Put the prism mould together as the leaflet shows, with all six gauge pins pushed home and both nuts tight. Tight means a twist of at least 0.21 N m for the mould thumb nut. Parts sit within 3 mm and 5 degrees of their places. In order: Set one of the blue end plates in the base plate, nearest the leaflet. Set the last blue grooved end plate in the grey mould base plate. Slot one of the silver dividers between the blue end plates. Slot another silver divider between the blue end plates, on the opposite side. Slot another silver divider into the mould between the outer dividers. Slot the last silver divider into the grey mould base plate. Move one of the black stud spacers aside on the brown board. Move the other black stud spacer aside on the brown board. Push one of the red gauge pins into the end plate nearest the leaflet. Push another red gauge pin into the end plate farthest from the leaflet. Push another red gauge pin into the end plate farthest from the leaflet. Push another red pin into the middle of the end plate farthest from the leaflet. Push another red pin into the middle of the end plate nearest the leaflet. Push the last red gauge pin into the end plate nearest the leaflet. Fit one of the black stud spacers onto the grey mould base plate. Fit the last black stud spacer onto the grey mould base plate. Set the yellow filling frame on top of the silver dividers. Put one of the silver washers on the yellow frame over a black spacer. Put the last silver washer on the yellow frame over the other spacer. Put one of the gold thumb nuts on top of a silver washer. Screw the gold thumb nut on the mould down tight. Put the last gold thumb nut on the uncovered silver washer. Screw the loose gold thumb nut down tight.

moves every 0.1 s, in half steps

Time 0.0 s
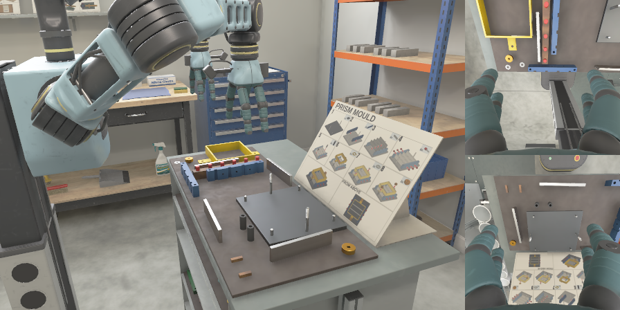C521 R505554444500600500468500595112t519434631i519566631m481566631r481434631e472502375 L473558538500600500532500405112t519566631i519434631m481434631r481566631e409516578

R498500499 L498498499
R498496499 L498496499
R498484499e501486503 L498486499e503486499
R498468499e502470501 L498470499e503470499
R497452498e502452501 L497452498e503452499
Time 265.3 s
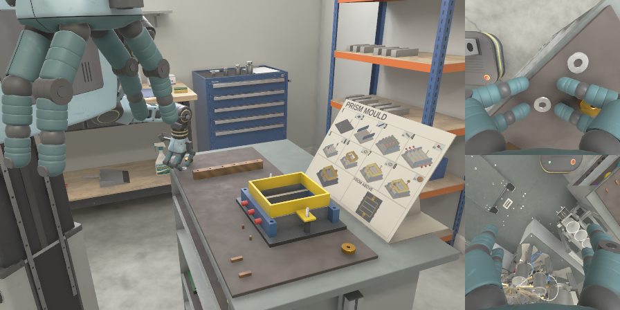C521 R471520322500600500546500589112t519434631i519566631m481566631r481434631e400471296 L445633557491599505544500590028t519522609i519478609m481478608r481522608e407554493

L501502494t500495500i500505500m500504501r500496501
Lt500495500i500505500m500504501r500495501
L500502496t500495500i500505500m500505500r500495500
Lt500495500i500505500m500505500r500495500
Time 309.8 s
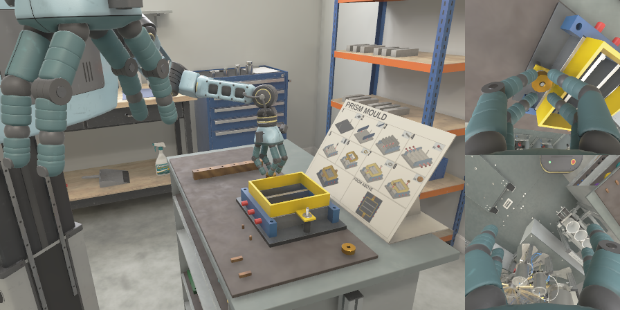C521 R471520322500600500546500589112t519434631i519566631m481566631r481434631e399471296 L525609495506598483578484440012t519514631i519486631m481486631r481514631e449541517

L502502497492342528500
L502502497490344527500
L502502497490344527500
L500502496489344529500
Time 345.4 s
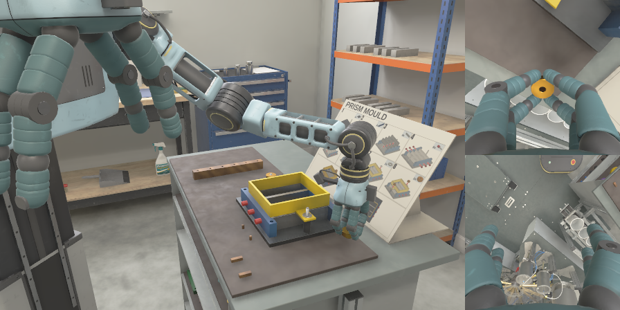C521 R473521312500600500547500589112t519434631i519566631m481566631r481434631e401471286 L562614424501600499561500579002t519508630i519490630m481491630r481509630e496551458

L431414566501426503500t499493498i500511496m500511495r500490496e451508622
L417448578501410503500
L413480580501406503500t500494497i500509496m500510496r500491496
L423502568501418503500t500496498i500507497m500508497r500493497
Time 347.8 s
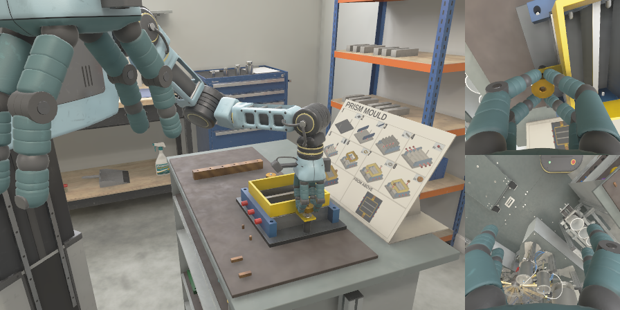C521 R473520312500600500547500589112t519434631i519566631m481566631r481434631e401471286 L542611442500600500494500600002t519509630i519491630m481491631r481510630e479556481

Li500504499r500496499
Lm500504499
L499500497t499498500i500503499r500497499
hold
R500504496
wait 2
R500502496
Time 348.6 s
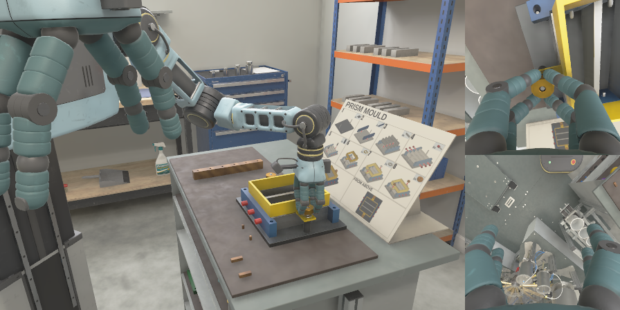C521 R473521312500600500547500589112t519434631i519566631m481566631r481434631e401471286 L542611442501600500494500600002t519508631i519490631m481491631r481510631e479556481

L499502497500528500500t500499499i500502499m500503498r500498499
L499502497500574500500m500502499r500499500
L499504497502620501500t499500500i500501500
L499502497505648503500m500501500r500499500
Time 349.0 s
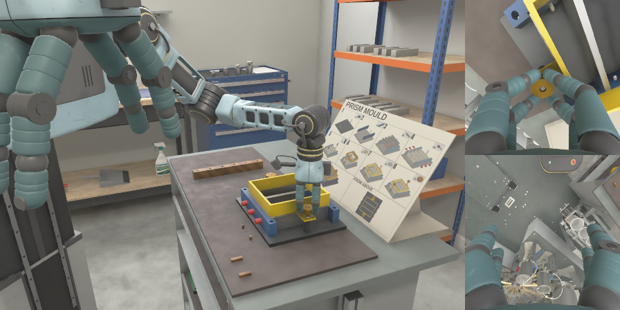C521 R473521311500600500547500589112t519434631i519566631m481566631r481434631e401471286 L542611442501600500533500594002t519508630i519490631m481491631r481511631e480554483

L499502497507658507500t499501500
L499504497508662510500
L500504496509662512500e521468515
L502502497508664514500r500499500
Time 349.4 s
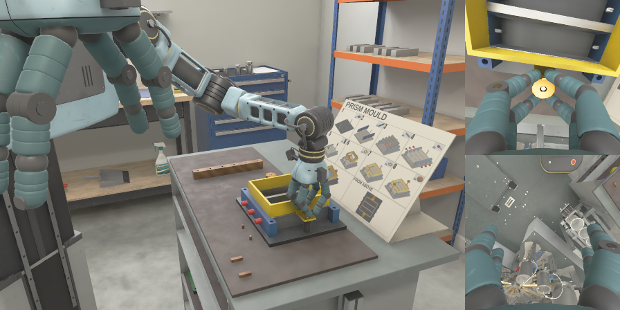C521 R473521312500600500547500589112t519434631i519566631m481566631r481434631e401471286 L542611442498600505594500535003t519510631i519490631m481492631r481511631e485548485

L502502497507662516500m500499500
L502502497507662519500
L502502497506660520500
L502502497505660522500
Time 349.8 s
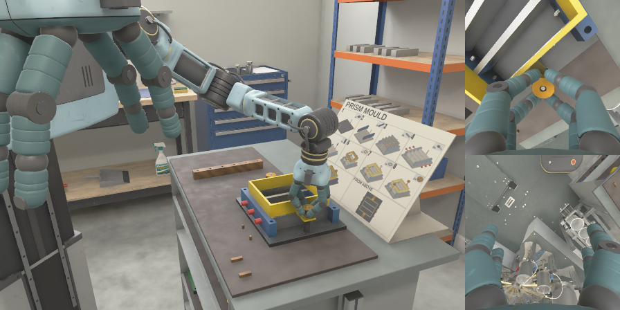C521 R473521312500600500547500589112t519434631i519566631m481566631r481434631e401471286 L542611442496599512586510449004t519510631i519490631m481491631r481511631e489545484

L502502497503660525500
L503502495502660527500m500501500
L500502496501660529500r500498499
L500502496497660528500i500502499m500502499e506482509
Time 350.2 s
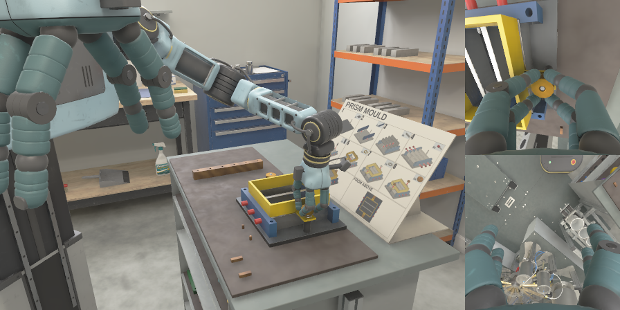C521 R473521312500600500547500589112t519434631i519566631m481566631r481434631e401471286 L542611442494598518514518403003t519509630i519489631m481490631r481511631e493542482

L500504496494660529500
L500504496491658530500t500499500
L499504497491658530500i500503499m500503499r500497499
L499504497490658531500t499499500i500504498m500504498r500496498
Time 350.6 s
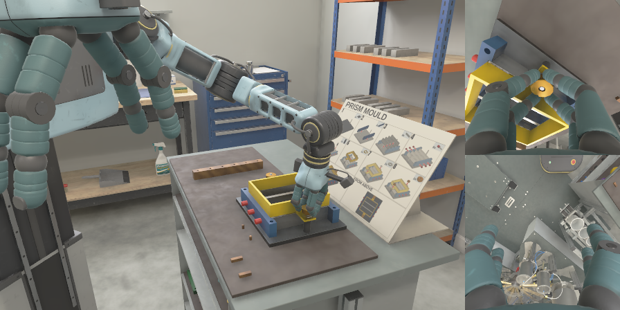C521 R473521311500600500547500589112t519434631i519566631m481566631r481434631e401471286 L542611442495598518441512420002t519508630i519489631m481490631r481511631e495539482

L501504498490660531500
L501504498492660532500i500504499r500497499
L501504498491660530500i500503499
L501504498491660530500i500504499
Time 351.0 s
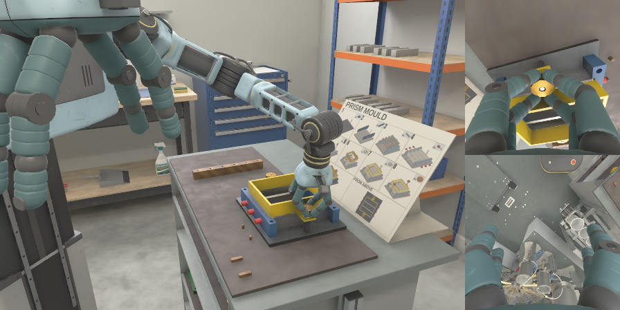C521 R473521311500600500547500589112t519434631i519566631m481566631r481434631e401471286 L542611442494598518400493506002t519508630i519490631m481490631r481510631e496537483

L501504498493632526500
L499504497497586517500
L499504497499542509500i500503499
hold
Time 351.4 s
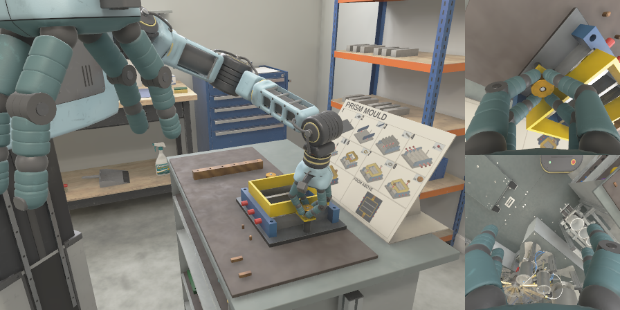C521 R473521311500600500547500589112t519434631i519566631m481566631r481434631e401471286 L542611442494598518416486552002t519508630i519490631m481491630r481511631e497535483

Lr500497499
Lm500502500
L499502497500496500500t499500500
L499498497501488498500t500501500i500501500m500501500r500499499
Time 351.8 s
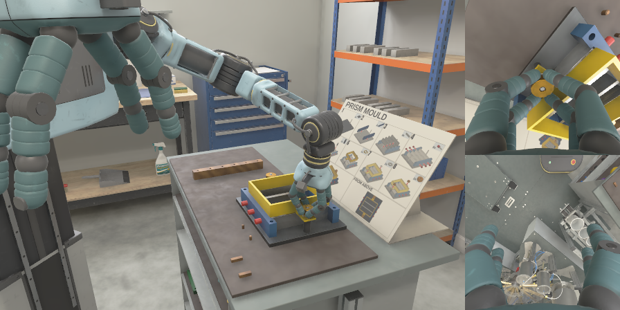C521 R473521311500600500547500589112t519434631i519566631m481566631r481434631e401471286 L542611442494598518416486552002t519508630i519490631m481490631r481510631e497535483

L501494498503470495500t500504501i500498500m500498500r500502500
L502488497505432489500t500505501i500496500m500496500r500503500
L502484497507392481500t499505500r500503500
L502486497509362475500m500498500r500503500e487504518
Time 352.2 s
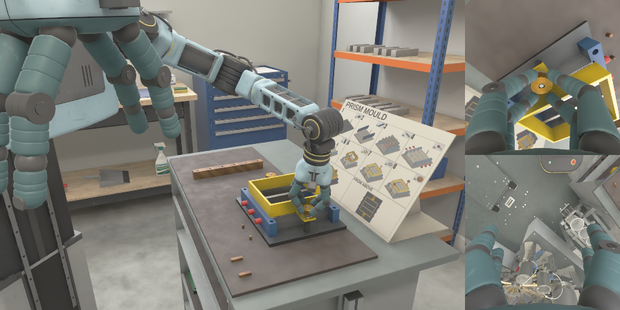C521 R473521311500600500547500589112t519434631i519566631m481566631r481434631e401471286 L542609442494598518402491517012t519514631i519486631m481486631r481513631e497535483

L502492497511348471500t500501500i500499500e485508517
L501500498511346471500r500501500e484512514
L502502497511344471500
L502504497511344471500
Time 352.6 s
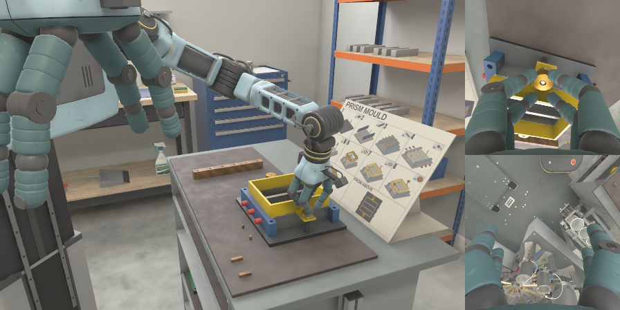C521 R473521312500600500547500589112t519434631i519566631m481566631r481434631e401471286 L542608442494598518423507437012t519514631i519486631m481486631r481515631e495538483

L500504496509344470500
L502502497509344470500
L501502498511344471500
L501502498511344471500
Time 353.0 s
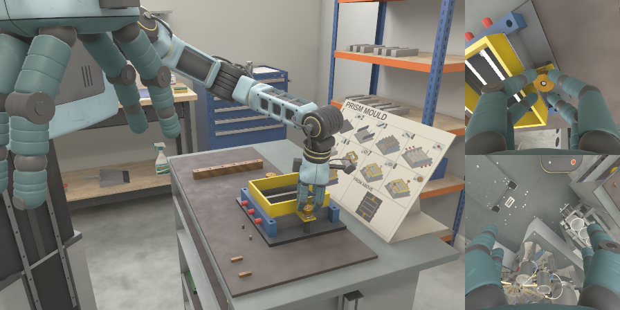C521 R473521312500600500547500589112t519434631i519566631m481566631r481434631e401471286 L542608442494598518499518402012t519514631i519486631m481486631r481515631e494540483

L502504497511344471500
L500504496511344471500e480518509
L500504496511344471500
L500504496511344471500
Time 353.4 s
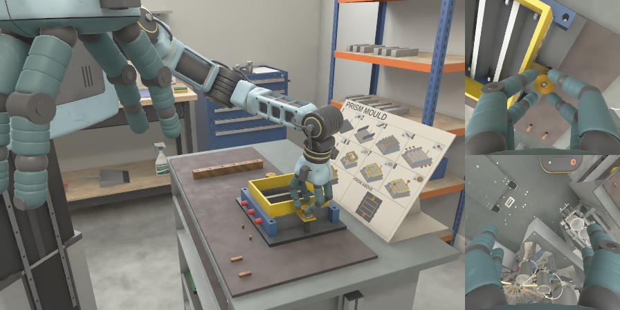C521 R473521311500600500547500589112t519434631i519566631m481566631r481434631e401471286 L542608442494598518568517429012t519514631i519486631m481486631r481515631e492543482

L502502497511344471500
L502502497511344471500
L502504497511344471500e477524502
L502504497511344471500
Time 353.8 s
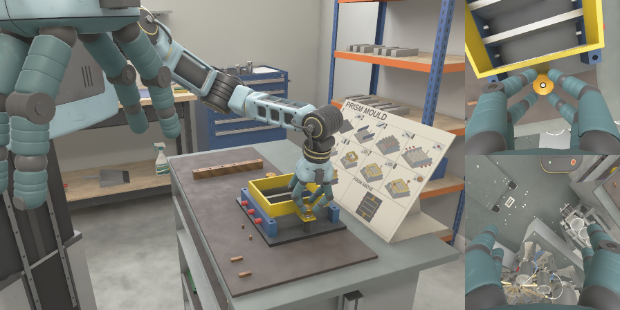C521 R473521311500600500547500589112t519434631i519566631m481566631r481434631e401471286 L542608442494598518599503517012t519514631i519486631m481486631r481514631e490547480

L502504497511344471500
L501502498511344471500e482512506
L502504497511344471500e488502512
L499508497511344471500
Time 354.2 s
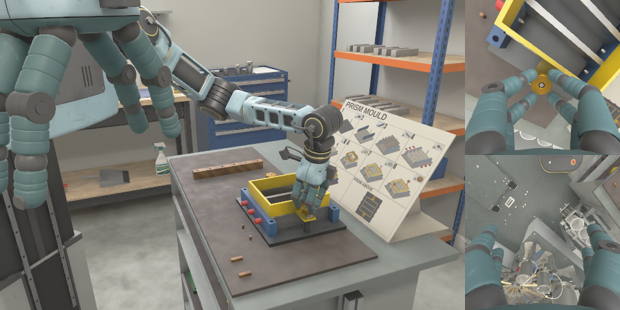C521 R473521311500600500547500589112t519434631i519566631m481566631r481434631e401471286 L542608442494598518551487585012t519514631i519486631m481485631r481514631e488550478

L500514496511344471500
L502518497511342471500
L502520497510350473500
L501518498505390480500m500501500
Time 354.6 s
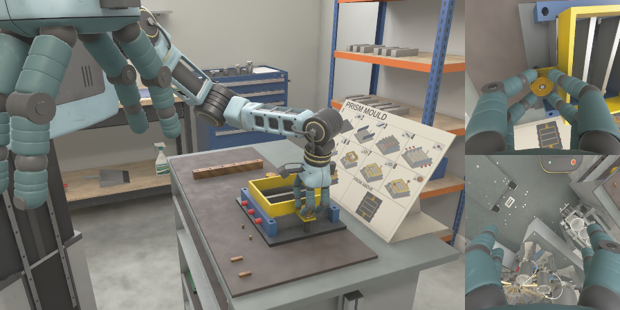C521 R473521311500600500547500589112t519434631i519566631m481566631r481434631e401471286 L542611442494598518468481593012t519514631i519486631m481485631r481514631e486554475

L499512497505438489500
hold
Lr500499500
L502504497i500501500
